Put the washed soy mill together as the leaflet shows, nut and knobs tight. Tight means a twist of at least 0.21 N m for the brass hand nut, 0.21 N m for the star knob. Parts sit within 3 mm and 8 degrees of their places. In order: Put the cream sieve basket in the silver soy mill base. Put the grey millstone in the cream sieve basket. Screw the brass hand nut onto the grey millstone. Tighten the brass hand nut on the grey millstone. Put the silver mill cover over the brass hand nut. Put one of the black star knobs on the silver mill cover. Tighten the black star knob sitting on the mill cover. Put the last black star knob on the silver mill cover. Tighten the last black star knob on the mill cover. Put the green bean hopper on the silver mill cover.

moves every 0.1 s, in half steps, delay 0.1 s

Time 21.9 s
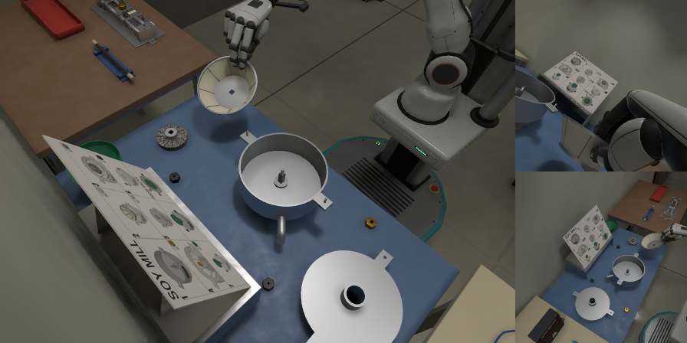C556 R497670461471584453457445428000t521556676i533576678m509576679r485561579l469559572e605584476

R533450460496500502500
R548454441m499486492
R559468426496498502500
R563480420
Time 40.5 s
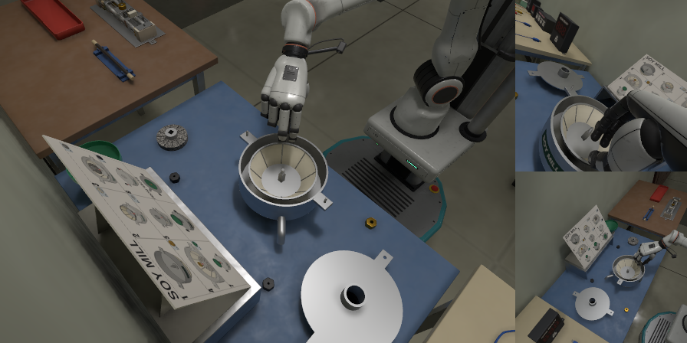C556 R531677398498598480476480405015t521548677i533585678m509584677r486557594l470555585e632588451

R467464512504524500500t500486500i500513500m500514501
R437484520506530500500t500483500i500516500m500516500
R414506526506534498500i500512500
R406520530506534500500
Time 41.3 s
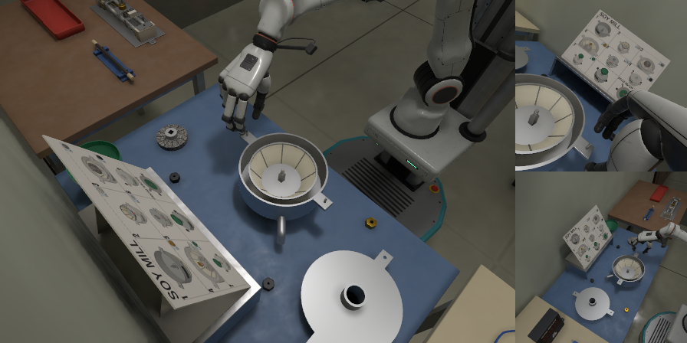C556 R500677408496599488437488423053t521529677i533604678m509604678r486557594l470555585e621591451

R402524532506532502500
R400524532506534500500
R400526530506534500500
R400526532506534502500
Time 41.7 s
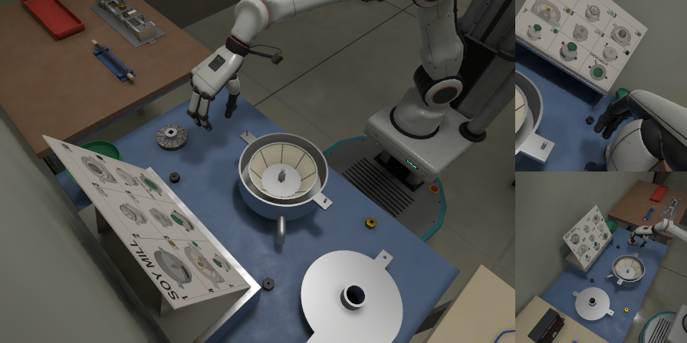C556 R478683414497600493420493440053t521529677i533604678m509604678r486557594l470555585e606598450

R402526532506532500500
R400524532504532500500
R400524530504534500500
R406526530504534500500
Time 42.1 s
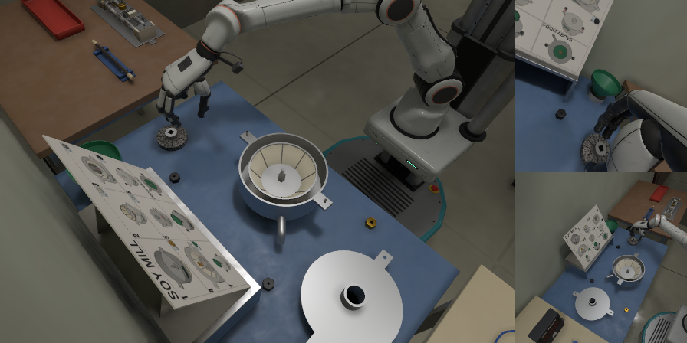C556 R456689421498600496408497461053t521529677i533604678m509604678r486557594l470555585e590609449

R422540523504532500500
R447552517504528500500
R474546506504520502500
R492532501504514502500
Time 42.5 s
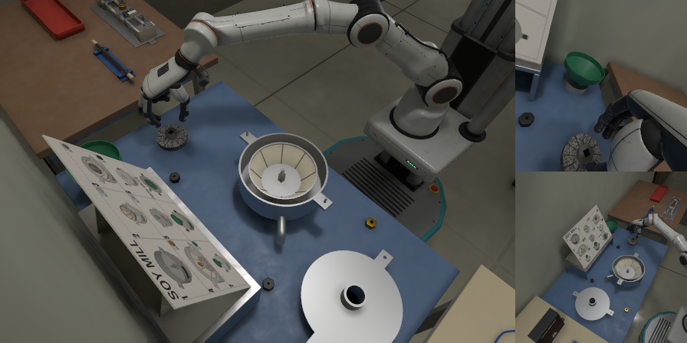C556 R442698425501600498402500483053t521529677i533604678m509604678r486557594l470555585e577625447

R502516498
R502506498
hold
hold
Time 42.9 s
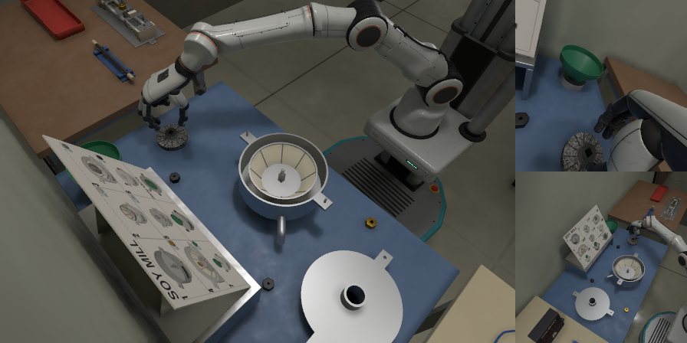C556 R441701425500600499401500487053t521529677i533604678m509604678r486557594l470555585e576626446

R502514502
R502530504
R502542504
R502540502500500502500
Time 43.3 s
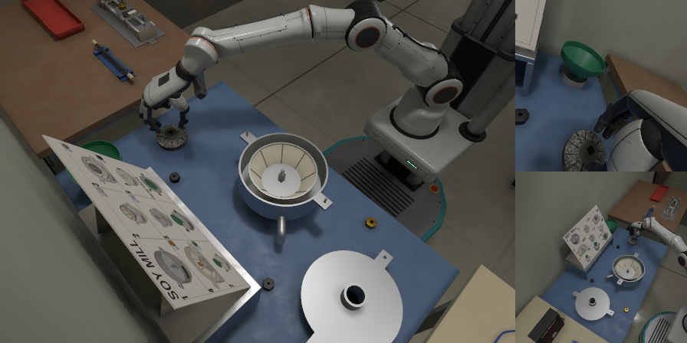C556 R441706426500600500401500487053t521529677i533604678m509604678r486557594l470555585e575627446

R502530500
R502522500
R502510498
hold
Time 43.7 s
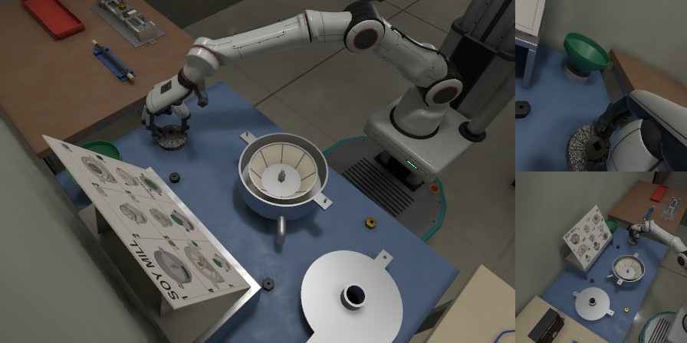C556 R441712426499600500401499487053t521529677i533604678m509604678r486557594l470555585e574628446

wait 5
R504498500
hold
hold
Rt501499499
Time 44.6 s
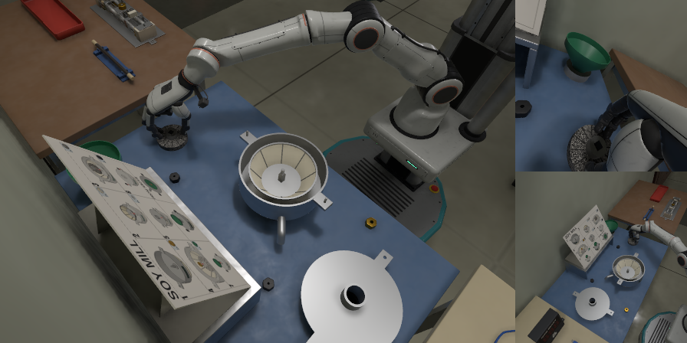C556 R441712426499600500401499487053t521529677i533604678m509604678r486557594l470555585e575628446

Rt501505500i500497500m500497500
Rt500511500i500491500m500491500
Rt500512500i500487500m500487500
Rt500512500i500487500m500487500
Rt500503499i500497499m499497499
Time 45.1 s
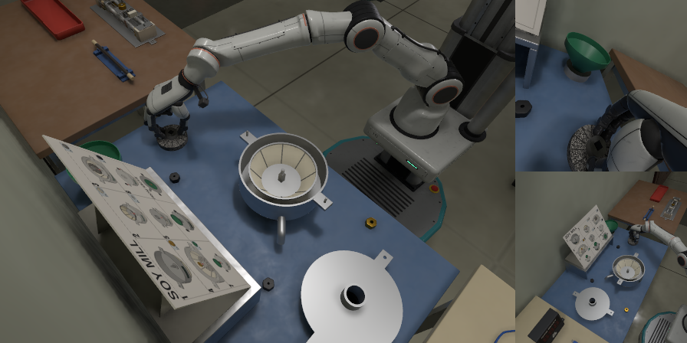C556 R441712426499600500401499487033t521539677i534594678m509593678r486557594l470555585e575628446

Rt501513496i499494498m499495497r500501497l500501497
Rt502524492i498490496m499491495r500500496l501500496
Rt502527492i498487496m500489495r500500496l501500496
Ri498486496m500488495r500500496l501501496
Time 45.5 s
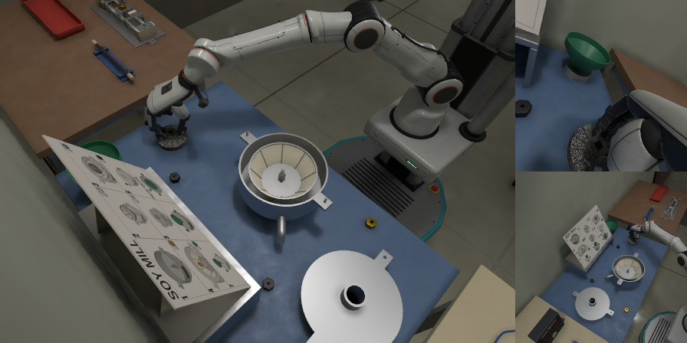C556 R441713426499600500401499487029t521542676i533593678m509592677r486557591l470556582e575628446

Rr500500496l501501496
Rt502526492i498486496r499500496
Rr499501496l500501497
Rr499501496l500500497
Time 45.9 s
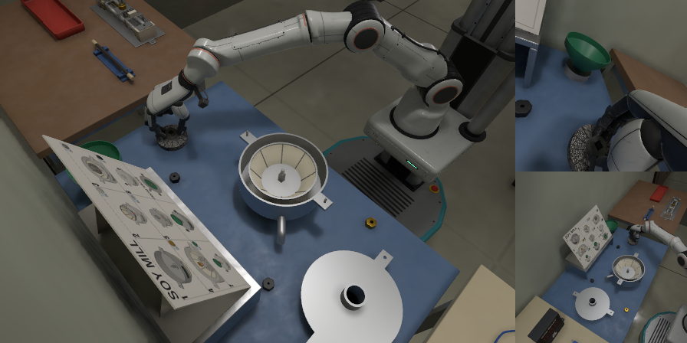C556 R441713426500600499401499487028t521542676i534592678m509591677r486557586l471557577e575628446

Rm499488496r500501496l500501497
Rr500501497l500501497
R500496500
Rr500502498l500501498
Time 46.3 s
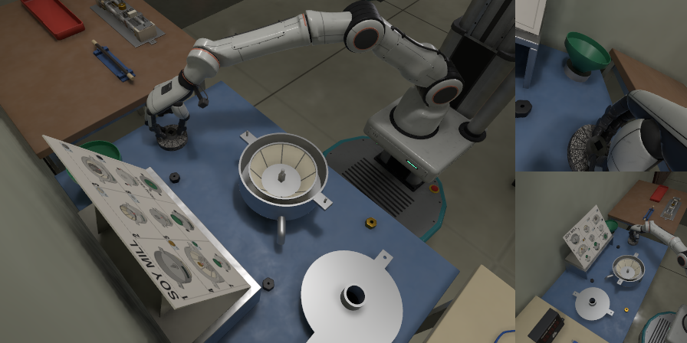C556 R441713426499600500401499487028t521542676i534592678m508591677r486558581l469558574e575628446

hold
hold
R502470500r499502499
R502442500500502500500
R504408498502504502500
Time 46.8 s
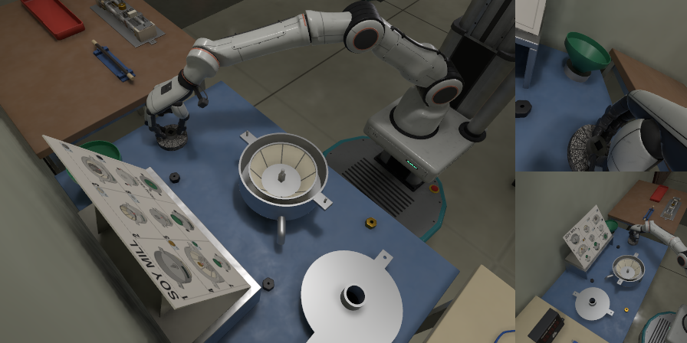C556 R441710426500600500401500487028t521542676i534592678m508591678r486560580l469559572e575627446

R513392491500506500500
R534398476500508500500
R555418459500510500500
R574440443502508500500
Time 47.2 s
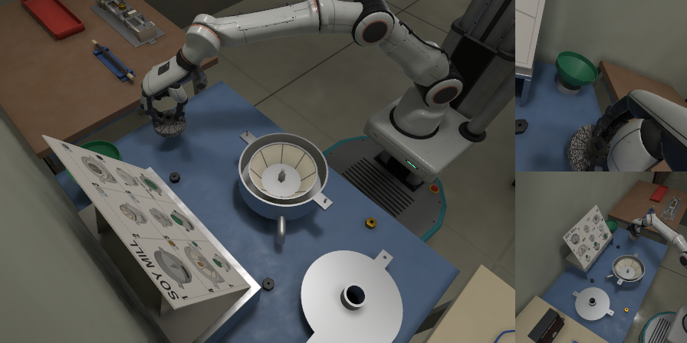C556 R444692424499600499400499491028t521542676i533592678m508591678r486561580l469559572e580621445

R580454437502508498500
R584462435500508498500
R588460436500508498500
R590460440500506498500
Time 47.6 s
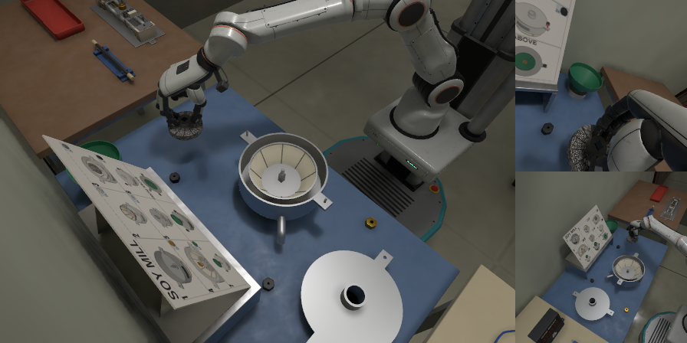C556 R460682412498600500400498498028t521542676i533592678m508591678r486561580l469559572e595607441

R590462442500506498500
R594464442500508496500
R594464446500508496500
R593466450500506496500
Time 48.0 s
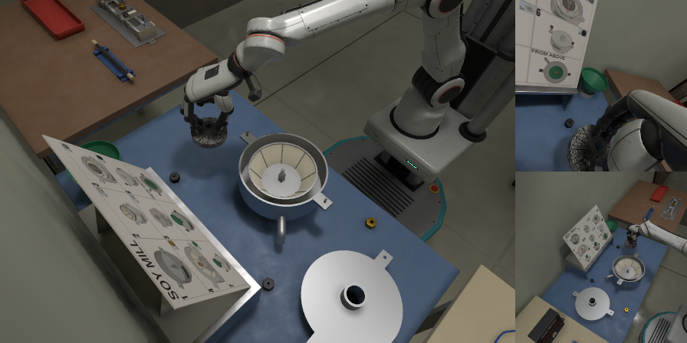C556 R480675399498600499400498504028t521542676i533592678m508591678r486561580l469559572e611597439

R595466450500506498500
R597466452502506498500
R599468454500506496500
R597468456500506496500
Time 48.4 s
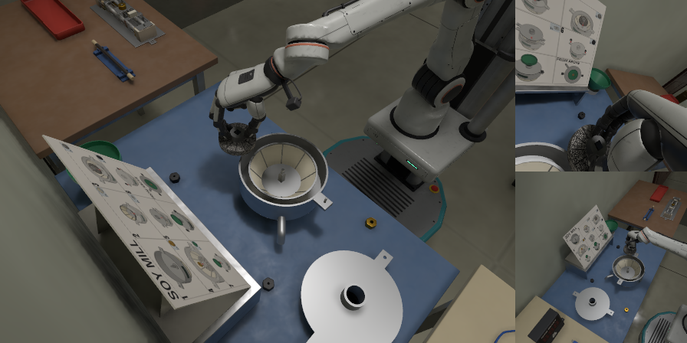C556 R500668389498600500400498509028t521542676i533592678m508591678r486561580l469559572e625591440

R597472458500506496500
R595492458500508496500
R587518462500508496500
R556550476500508496500
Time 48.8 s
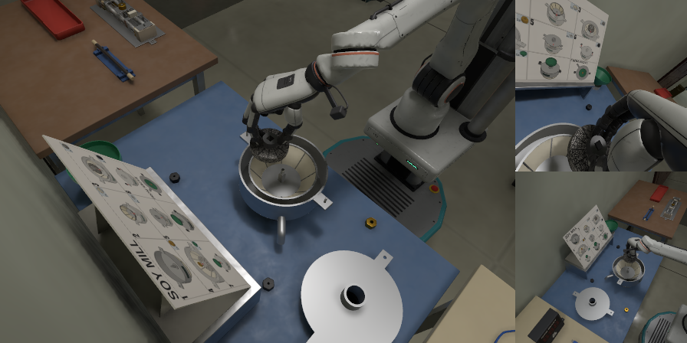C556 R521664380498600499401498515028t521542676i533592678m508591678r486561580l469559572e637588443

R527568490500506496500
R508562497500504496500
R502536500
R502512502
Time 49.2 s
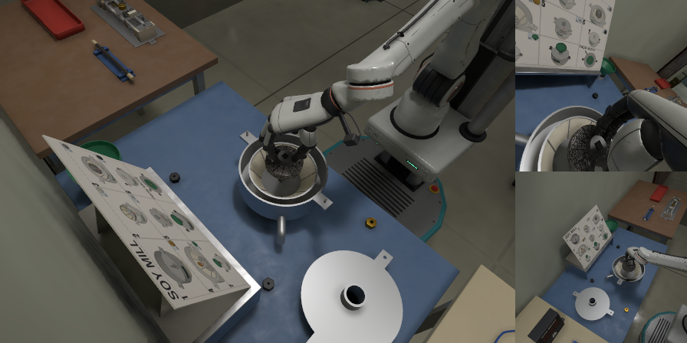C556 R528677377499600500402499520028t521542676i533592678m508591678r486561580l469559572e637588442

hold
hold
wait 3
R500498502
hold
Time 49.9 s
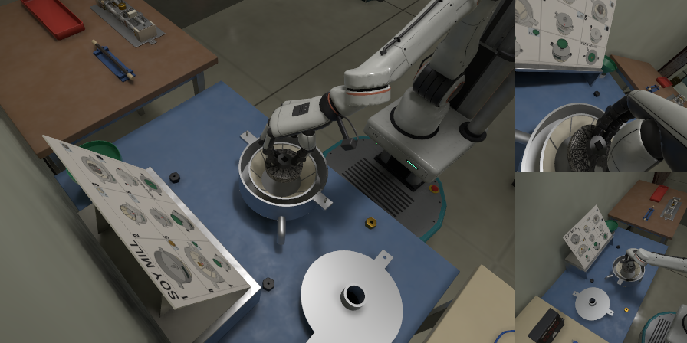C556 R528679377500600500402500520028t521542676i533592678m508591678r486561580l469559572e637588441

hold
hold
R504504502500500502500
R506516504
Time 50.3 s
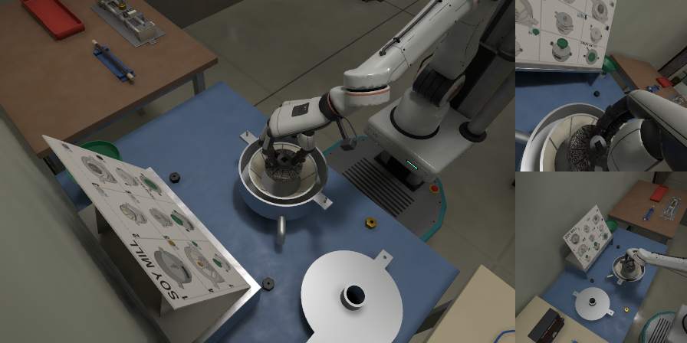C556 R528679377500600500402500520028t521542676i533592678m508591678r486561580l469559572e637588441

R504520504
R502518502
R502516502
R502518502
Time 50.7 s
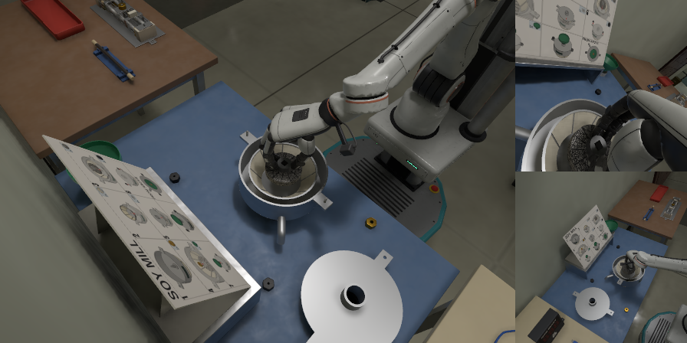C556 R529684377499600500402499520028t521542676i533592678m508591678r486561580l469559572e636588441

R500516502
R500516502
R502516502
R502518502
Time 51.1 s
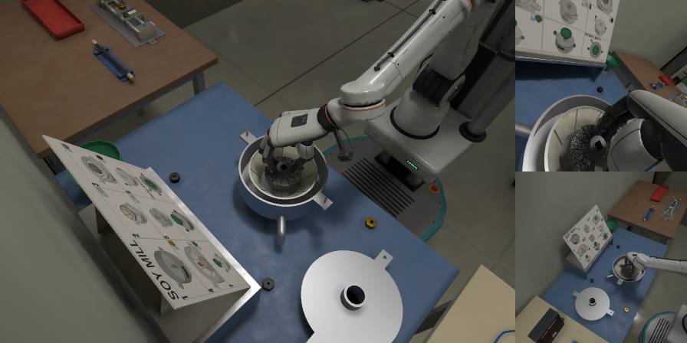C556 R529689377499600500402499520028t521542676i533592678m508591678r486561580l469559572e635589440

R502518502
R502518502
R502516502
R502516502
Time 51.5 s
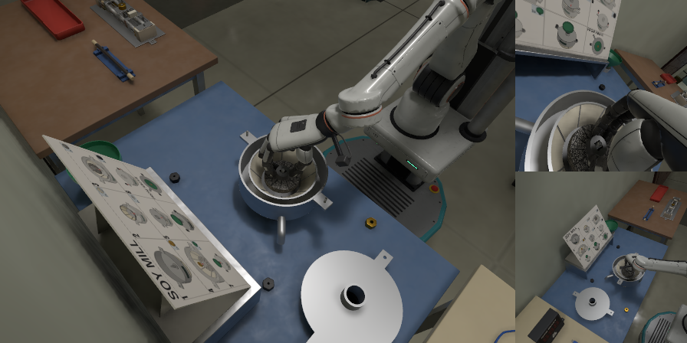C556 R529693377499600500402499520028t521542676i534592678m508591678r486561580l469559572e634589439

R502508502
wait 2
R502500502t501513497i499492498m500494498
Rt500499500i500499500m500499500
Ri500501500m500501500
Rt500499500i500502500m500502500
R502500502t500498500i500502500m500502500
Rt500497500i500502500m500503500
Rt500490500i500509500m500509500r500497504l501498504
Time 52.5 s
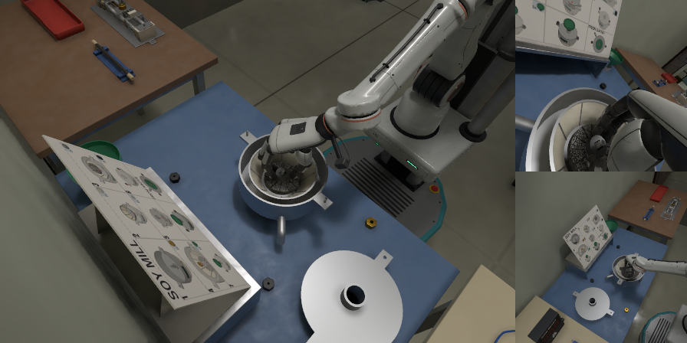C556 R529695377499600500402499520033t521540676i534595678m508594678r486561580l469559572e633589438

R500498502t500484501i500513500m500512500r501495505l500498505
R500494502t500483501i500513500r500499507l501498509
R500482500t500487500i500506500r500499505l501499506
R502466500t500497500i500499500l500500504
